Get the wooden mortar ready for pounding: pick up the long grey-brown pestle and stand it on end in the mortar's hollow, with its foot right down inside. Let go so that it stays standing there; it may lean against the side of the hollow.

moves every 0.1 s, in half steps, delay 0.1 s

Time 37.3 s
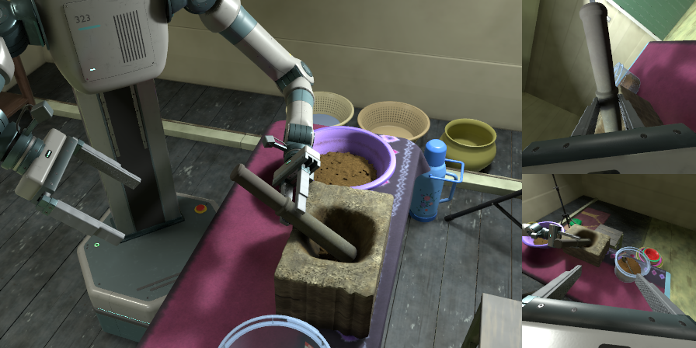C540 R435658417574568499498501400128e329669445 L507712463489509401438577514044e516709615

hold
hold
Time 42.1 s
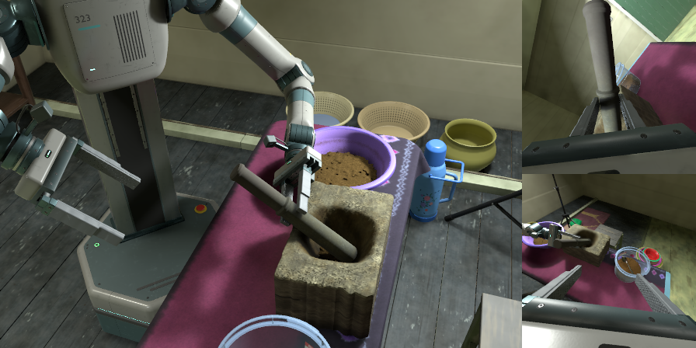C540 R435658417574568499498501400128e329669445 L508712463489509401436575514052e516709615

hold
hold
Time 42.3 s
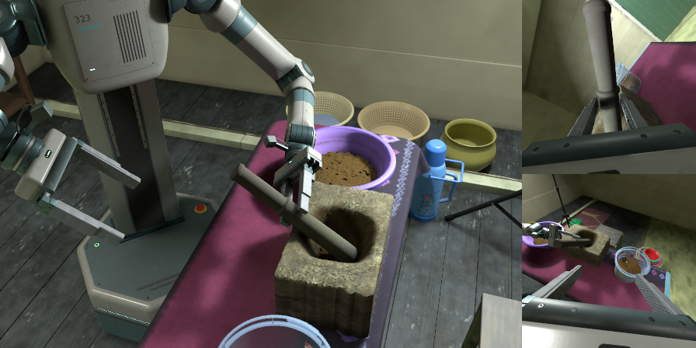C540 R435658417574568499498501400128e329669445 L508712463489509401436575514052e517709615

hold
L498498502500500500509
hold
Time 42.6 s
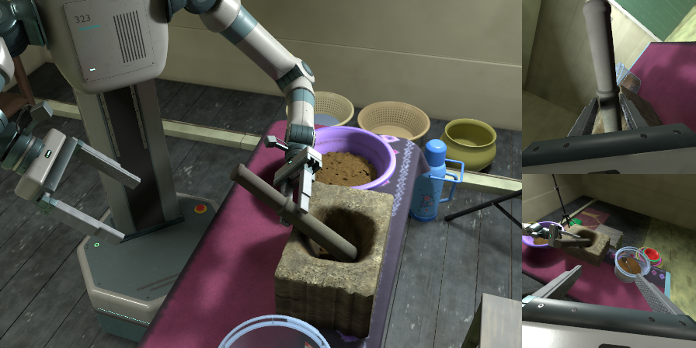C540 R435658417574568499498501400128e329669445 L508712463489509401436575514053e517709615

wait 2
L499496506
L502496520
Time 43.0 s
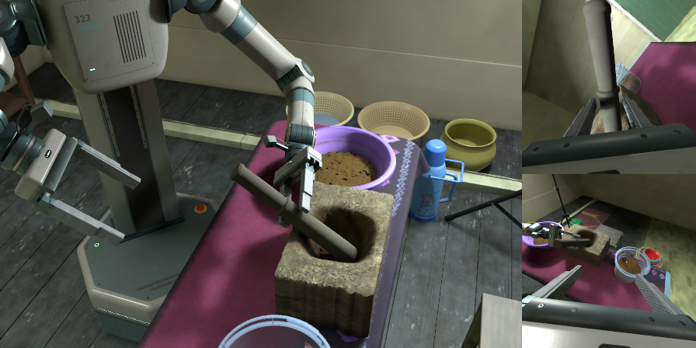C540 R435658417574568499498501400128e329669445 L508712463489509401436575514061e517709615

L507496541
L512492563
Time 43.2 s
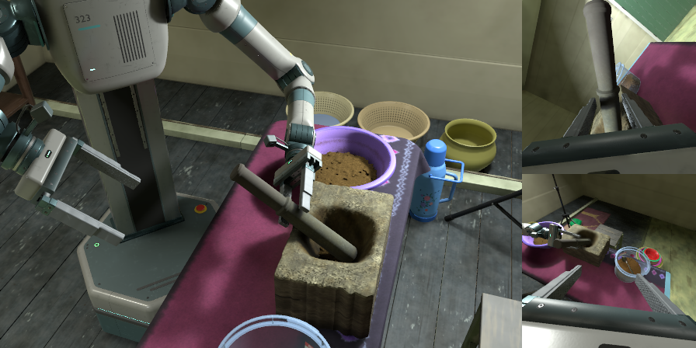C540 R435658417574568499498501400128e329669445 L508712464489509401436575514061e517708616

L518484582
L520468594
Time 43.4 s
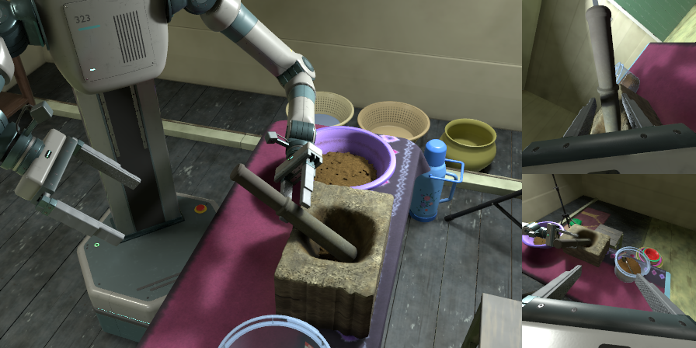C540 R435658417574568499498501400128e329669445 L509711468489509401436575514061e518706620

L520452594
L516436583
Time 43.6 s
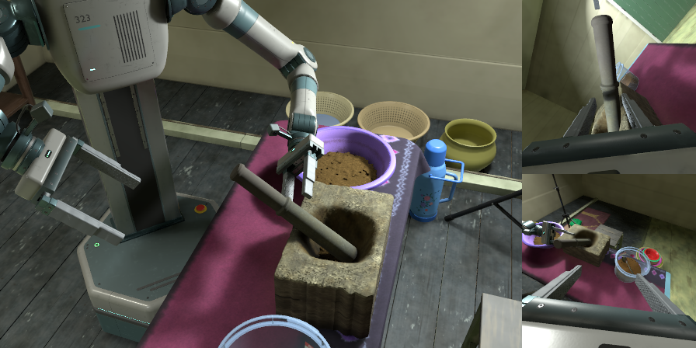C540 R435658417574568499498501400128e329669445 L511710476489509401436575514061e520701627

L512428563
L505432544
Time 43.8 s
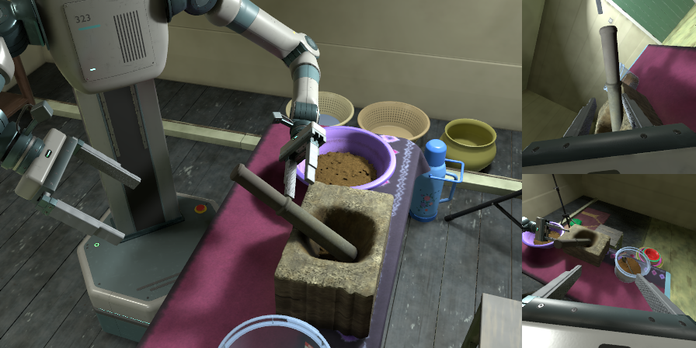C540 R435658417574568499498501400128e329670445 L513704484489509401436575514061e522693637

L504444528
L501464516
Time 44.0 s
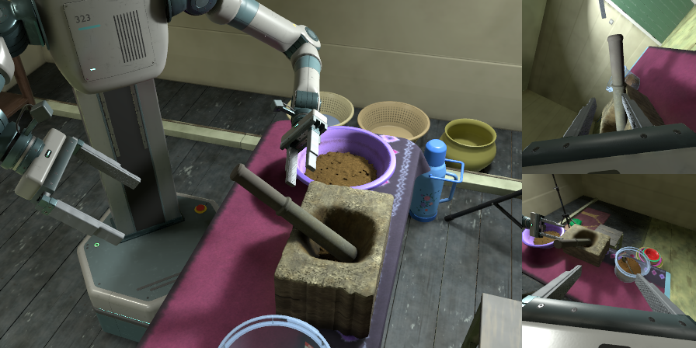C540 R435658417574568499498501400128e329670445 L513700487489509401436575515061e523692639

L500482508
hold
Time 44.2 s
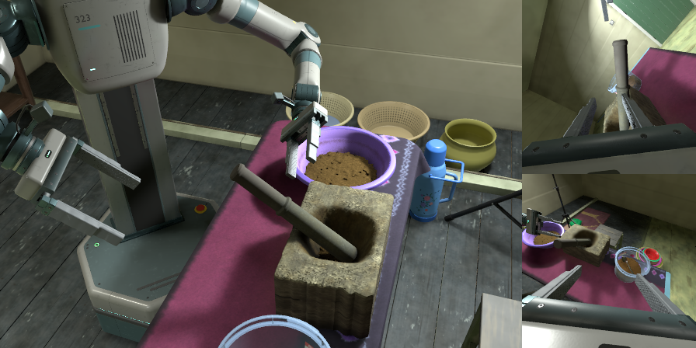C540 R435658417574568499498501400128e329670445 L514696489489509401436575515061e523691640

hold
hold
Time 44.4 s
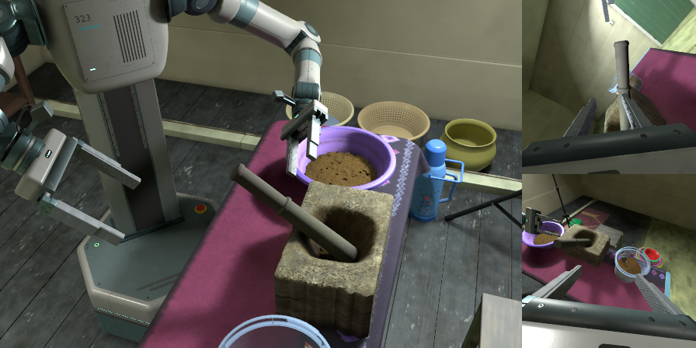C540 R435658417574568499498501400128e329669445 L514696489489509401436575514061e523690641

hold
hold
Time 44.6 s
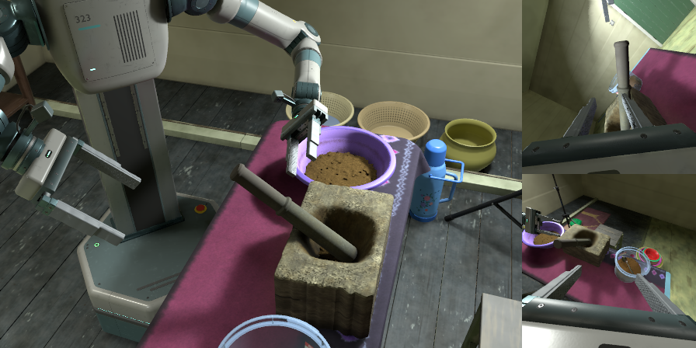C540 R435658417574568499498501400128e329669445 L514695489489509401436575514061e523690641

hold
hold
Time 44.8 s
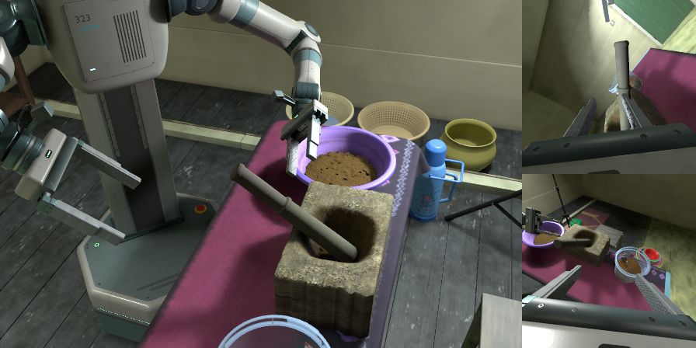C540 R435658417574568499498501400128e329669445 L514696489489509401436575514061e523690641

hold
hold
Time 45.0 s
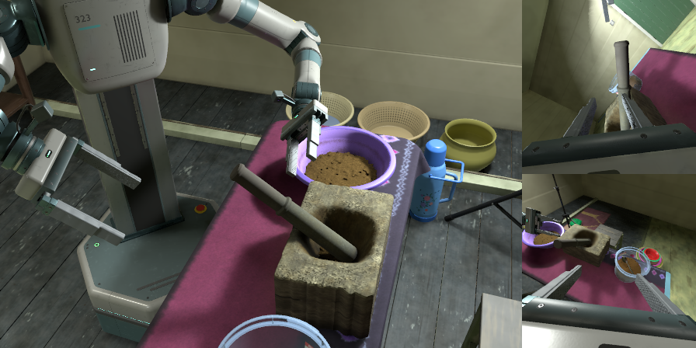C540 R435658417574568499498501400128e329669445 L514696489489509401436575514061e523690641

done
